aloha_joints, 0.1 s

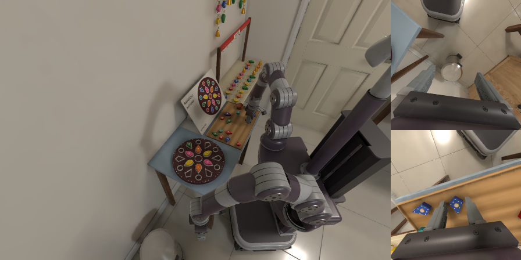R joints 86 20 45 97 0 18 -48, 82 -521 32, 0 0 -100, 62 78 0, 44. L joints 1 31 10 101 0 38 -1, 466 194 134, 0 0 -100, 0 100 0, 94. Torso joints 654. Base. Camera 455 405 1030, 2 -65 -76, -100 2 -5
[0.015, 0.546, 0.169, 1.768, -0.001, 0.660, -0.015, 1.00, 1.508, 0.351, 0.782, 1.690, 0.005, 0.313, -0.841, 0.47, 0.654, 0.000, 0.000, 0.000]

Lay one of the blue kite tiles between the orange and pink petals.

[0.016, 0.546, 0.169, 1.767, -0.001, 0.660, -0.015, 1.00, 1.508, 0.369, 0.791, 1.681, 0.006, 0.294, -0.842, 0.47, 0.654, 0.000, 0.000, 0.001]
